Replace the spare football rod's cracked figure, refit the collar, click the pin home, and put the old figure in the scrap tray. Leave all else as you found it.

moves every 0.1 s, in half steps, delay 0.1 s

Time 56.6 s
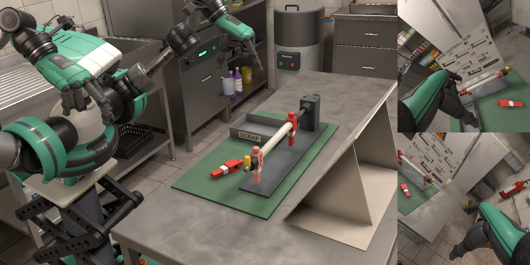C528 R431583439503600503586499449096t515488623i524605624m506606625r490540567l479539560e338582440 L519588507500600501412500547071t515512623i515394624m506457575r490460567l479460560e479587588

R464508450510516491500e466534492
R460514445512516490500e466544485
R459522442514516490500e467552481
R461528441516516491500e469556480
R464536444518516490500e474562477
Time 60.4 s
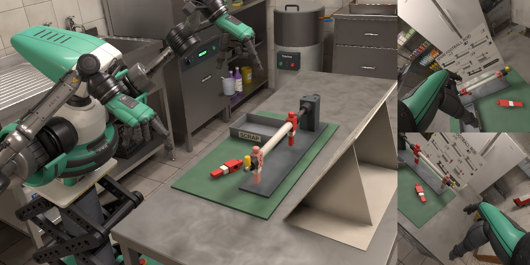C528 R457614459500600500592500461096t515488623i524605624m506606625r490540567l479539560e376606419 L519588507500600501412500547071t515512623i515394624m506457575r490460567l479460560e479587588

hold
R545498503t500505501i500492501m500495500 L514518490492514500500t500495501i500504501
R592496505t500510501i500486501m500489500 L527538479486526502500t500490502i500510502
R621498507t500511501i500487500m500488500 L540554475482532503500t500488501i500512501
R623498506500500500500t500513500i500489500m500488500 L542554474480532504500t500487500i500513500
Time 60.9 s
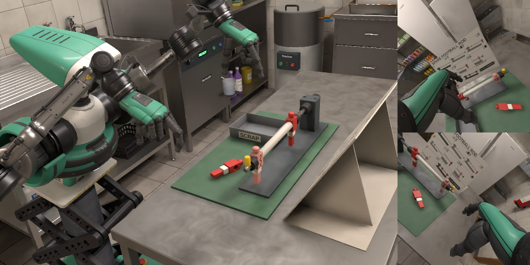C528 R472614459500600500592500461082t515497624i524592625m506596625r490540567l479539560e388604423 L523595503498600493420502559057t515503625i515405626m506457574r490460567l479460560e483593590

R619498505t500512500i500488500m500488500e580480542 L536550474480534504500t500490500i500511500
R615500506t500512500i500487500m500488500 L532546474480534504500t500489500i500512500
R614506504t500513500i500488500m500488500 L534548473480534504500t500490500i500505500
R614520504t500511500i500495500m500488500 L538550474480532502500t500496500i500505500
R614532504t500509500i500496500m500495500 L540552473480532502500t500497500i500503500
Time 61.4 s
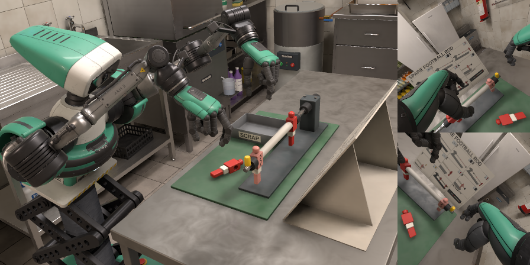C528 R504616460499600500592501460042t515518624i524575625m506575625r490540567l479539560e409601435 L533609495489597477442513581034t515487625i515420625m506457574r490460567l479460560e489605590

R606538505499500498500t500502500m500496500 L538552474480532504500t500502500i499500500
R566526505t500499500i500499500m500499500 L535552472480532504500t500496499i500505499m500500499r500500499l500500499
R526508502t500504499i500497499m500496499r500500499l500500499 L533552471480534504500t500499500i500501500m500500499
Rt500502500i500499500m500499500 L533552471480534504500t500495500i501505500
Rt500505500i500498500m500498500 L531548472482530501500t500499500i500499500m500500501l500501500
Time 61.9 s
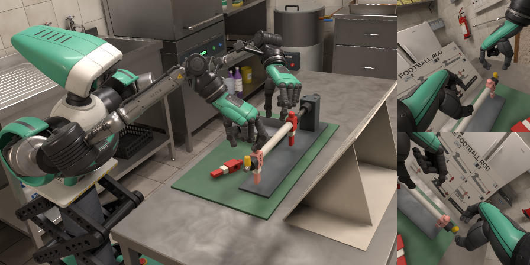C528 R516620460500600500592500460035t515522624i524572625m506572625r490540566l479539559e419603442 L542622487477591466467525591028t515484624i515424625m506457574r490460566l479460559e492617581

R499500498t501510498i499495499m500495498r500500497l500500498 L522534483488518502500
Rt500499500i500501500m500501500r500500501l500500501 L508514493496508499500t500501500
Rm500502501r500500501
hold
hold
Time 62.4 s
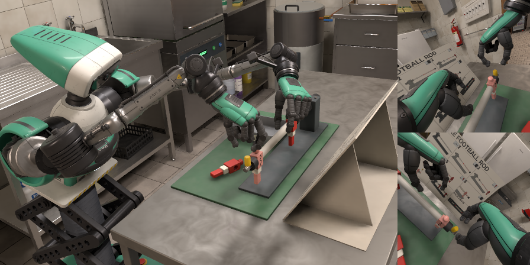C528 R516620460500600500592500460035t515522624i524572625m506572625r490540566l478539560e418603442 L543625485475590464473529592030t515484624i515422625m506457575r490460566l479461559e491619575

hold
hold
R500500500
R500498500
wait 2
R502512499t500505500i500496500m500495500
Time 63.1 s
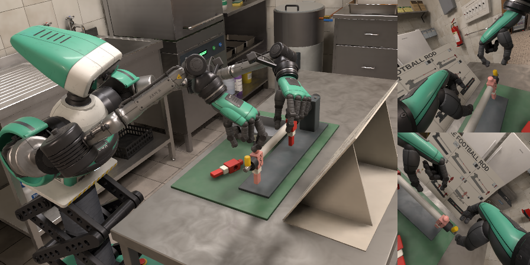C528 R516621460500600500592500460035t515522624i524572625m506572626r490540566l478539560e418603442 L544625485475590464473529592030t515484624i515422625m506457575r490460566l479461559e491619575

R504526501
R504534499i500496500m500496500e500508492
R502532499498500501500t500503500i500499500m500498499l500500499 Le499494504
R500528500t500509498i500496499m500495498r500500498l501500498
R499520503t500503500i500496500m500495500r500501500l501500500
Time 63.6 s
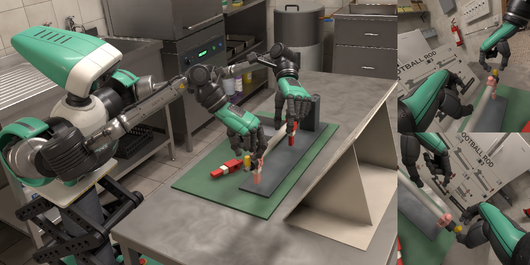C528 R517628460500600499592500460022t515529624i524567625m506566625r490540566l479539559e418605441 L544625485475590465473528592030t515484624i515422625m506457575r490460566l479461559e491618575

R498512501t500502501r500500501l500500501
Rt500501501i500497501m500497501r500500501l500500501
Rt500503500i500496500m500495500
Rt500505500i500495500m500495500
Ri500495500m500495500
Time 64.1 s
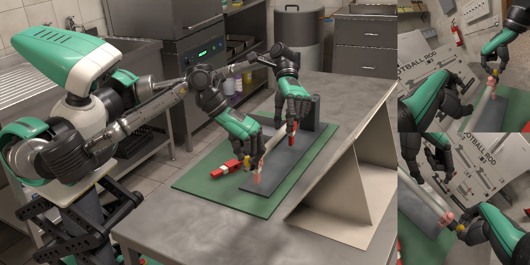C528 R517630460500600499592500460011t515533624i524561625m506559625r490540566l479539560e418606440 L544625485475590465473529592030t515484624i515422625m506457575r490460566l479461559e491618575

Rt500499500i500495500m500495500
Ri500495500m500500499
Rt500506498i500498499m500497498
Rt501516496i499496498m500495497r500500497l500500498
Rt501517495i499495498m500493498l501500497
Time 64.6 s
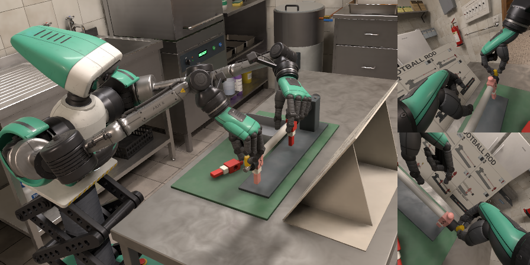C528 R517630460500600499592500460007t515535624i524557625m506557625r490540565l479539559e418606440 L544625485475590465473528592030t515484624i515422625m506457575r490460566l479461559e491618575

Rm500493497r500500497
Ri498494498r500500497l501501497
Rm499492496r500500497
R500496500r500500497l500500498
R500492500r500500497l500500498
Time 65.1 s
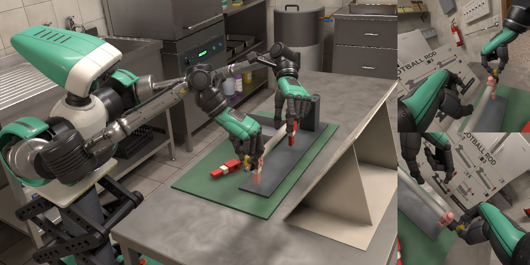C528 R517630460500600499592500460007t515536624i523557626m506557625r490540560l479540554e418606440 L544625485475590465473529592030t515484624i515422625m506457575r490460566l479461559e491618575

R500490500
R498488501t501516495i499492497r500501497l500501498
R498486501t502518494m500491496l500501498
R498480501t502520492i498490496m500490495
R499470503r499501499l500501499
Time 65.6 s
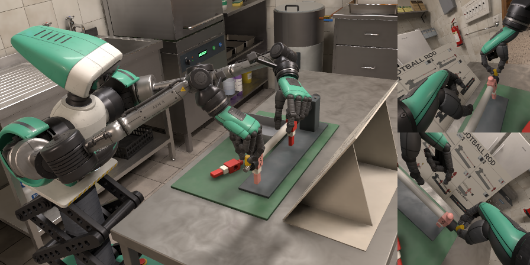C528 R517627460500600499592500460006t516536624i524557625m507557626r490541557l479541552e418606441 L544625485475590465473528592030t515484624i515422625m506457575r490460566l479461559e491618575

R496456499i498491496 L490494495506494498500
R492446496501500497500t501516494i499492497m499491496r500501499 L478490482515482493500
R475458474506500492500t501513496i499494498m499493497r500502499 L466486471521474487500
R447488445514500483500 L460486466523472487500
R428518422518500478500t501514495i498493497m500492496e397542398 L460484464523470487500
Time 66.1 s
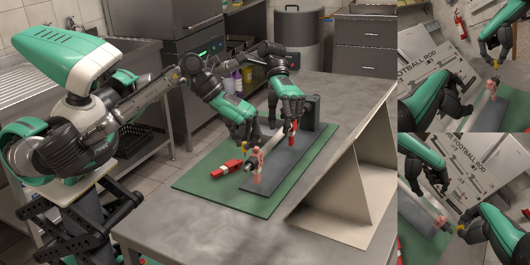C528 R511619453508600505592494460006t516536624i524558625m506557625r490543556l478542551e412604436 L538623480487596475458518589030t515484624i515422625m506457575r490460566l479461559e491614578

R422534415521500475500 L461486462525470486500
R420538418521500475500t501516494i498492497 L462488466525472486500
R421538420520500475500t501518493i498491497m499491496 L463490468525472486500
R423538421520498475500t501519493 L463492468523470487500
R423540421520498475500m499490495e365550470 L462496466523470487500
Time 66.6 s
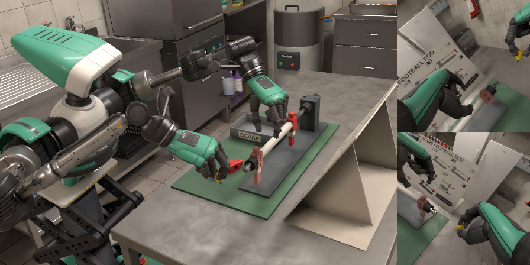C528 R491629434531593521589480459006t516536624i523558625m506557625r490543556l478542551e380620417 L529621472504600494438507578030t515484624i515422625m506457575r490460566l479461559e487603571

R423540419520498475500e364542486 L464502465525472486500
R423538421520498477500e372532500 L464504465525472486500
R441532437517500482500 L462512466525472486500
R469514468 L465514467525472486500
L473516475520478490500
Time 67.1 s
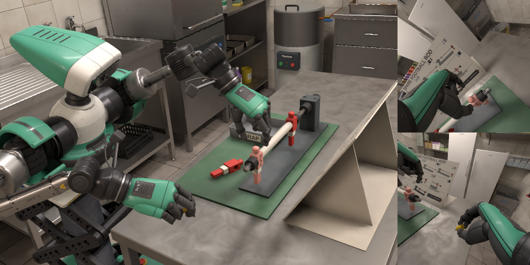C528 R478636420545583533585472456006t516536624i523557625m506557625r490543556l478542551e354627416 L520623465515597518421500561030t515484624i515422625m506457575r490460566l479461559e477596554

Rt500513496i499493498m499493497 L488508487511488495500
hold
R501498502500500500500m500493497
hold
hold
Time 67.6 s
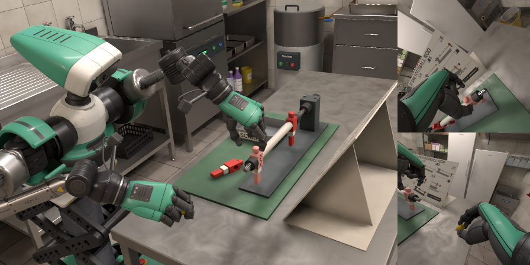C528 R478635420544583533585472456006t515536624i524557626m506557625r490543556l478542551e354627416 L519624464515596521419500558030t515484624i515422625m506457575r490460566l479461559e474596550

hold
L499500498
hold
hold
hold
L498518501t500498500i500501500
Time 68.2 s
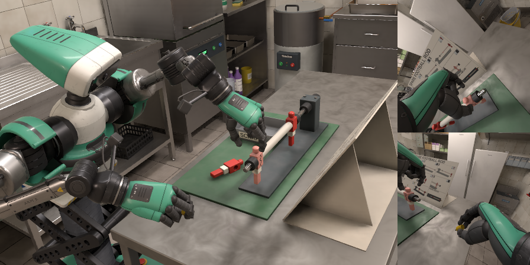C528 R478636420544583533585472456006t515536624i524557625m506557625r490543556l478542551e354627416 L519624464515596521419500559030t515484624i515422625m506457575r490460566l479461559e474596549

L498538501t500494500i500505500m500500498r500500499
L500550500499500498500t500498500i500502500m500500499r500499500e514510517
L502546499t500497500i500502500
L500536500t500493499i500506500m500500499r500500499l500499499
L500526500t500496500i500504500m500500501r500500501l500500501
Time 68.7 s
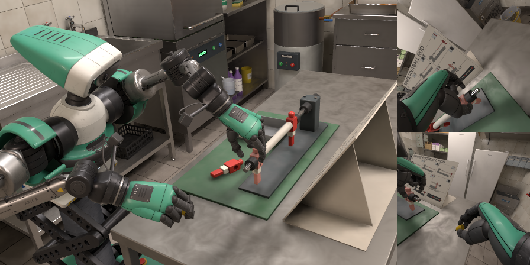C528 R478636420544583533585472456006t515536624i524557625m506557625r490543556l478542551e354627416 L519635463516596521419501559022t515479624i515427625m506457573r490460565l479461559e477599552

Lt500496500i500504500r500500501l500500501
L498504501t500497500i500504500
Lt500496500
Li500504500
Lt499500500i499500500
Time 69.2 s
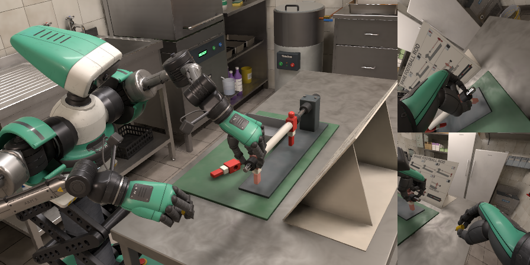C528 R478636420544583533585472456006t515536624i524557626m506557625r490543556l478542551e354627416 L519636464516596521419501559014t515474624i515432625m506457574r490460566l478461560e478600552

Lt500496499i500505499m500500499r500500499l500500499
L497500497t500491498i501510498m500500497r500500497l501500497
L489498485t501488497i502512497
L478498469m500500497r500500497l501499497
L473500460t501487497i501512497m500500497r500500497l501500497
L471500459i501512497m500500497r500500497l500500498e479516460
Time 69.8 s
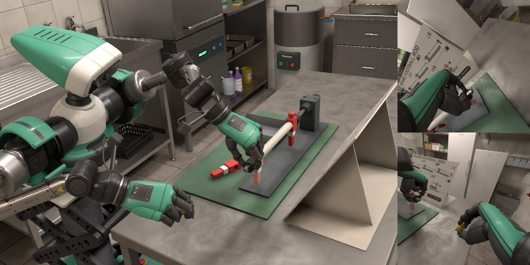C528 R478636420544584533585472456006t515536624i524557625m506557625r490543556l478542551e354627416 L515636458516596521419501559012t515473624i515434625m506457570r490460562l479461556e475601547

L468500458500502500500m500500497r500500497l500500498
L463504455500506500500m500500497r500500497l500500498
Rt502513495 L462514464500520500500
L464522478500534500500m500500497r500499498l500499498
L470528492500540500500
